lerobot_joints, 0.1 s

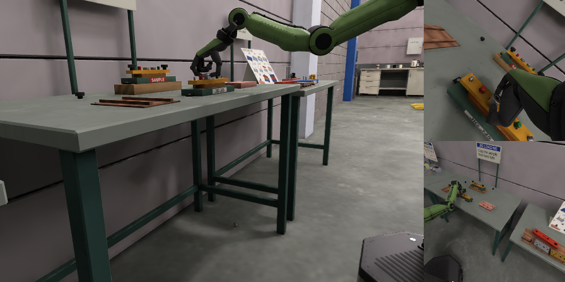R joints 56 19 54 -74 18, 724 -380 913, 2 0 -100, 87 -50 2, 13, tips 17 27 106, 17 68 108, 6 43 74, -10 40 66. Torso joints 646. Base. Camera 968 636 944, -24 -94 -24, -97 25 -2
{"j1.pos": 55.7, "j2.pos": 18.8, "j3.pos": 54.0, "j4.pos": -74.1, "j5.pos": 18.1, "grip.pos": 14, "thumb_x.pos": 17.4, "thumb_y.pos": 27.3, "thumb_z.pos": 106.2, "index_x.pos": 17.4, "index_y.pos": 68.2, "index_z.pos": 107.6, "middle_x.pos": 5.8, "middle_y.pos": 43.0, "middle_z.pos": 74.3, "ring_x.pos": -9.9, "ring_y.pos": 40.4, "ring_z.pos": 66.0, "t1.pos": 646.0, "forward.pos": 0.0, "left.pos": 0.0, "turn_left.pos": 0.0}

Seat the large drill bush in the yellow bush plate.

{"j1.pos": 55.6, "j2.pos": 18.7, "j3.pos": 54.2, "j4.pos": -74.2, "j5.pos": 18.1, "grip.pos": 8, "thumb_x.pos": 17.4, "thumb_y.pos": 29.8, "thumb_z.pos": 105.2, "index_x.pos": 18.1, "index_y.pos": 63.5, "index_z.pos": 105.8, "middle_x.pos": 5.8, "middle_y.pos": 43.0, "middle_z.pos": 71.4, "ring_x.pos": -9.9, "ring_y.pos": 40.4, "ring_z.pos": 63.0, "t1.pos": 646.0, "forward.pos": 0.0, "left.pos": 0.0, "turn_left.pos": 0.0}
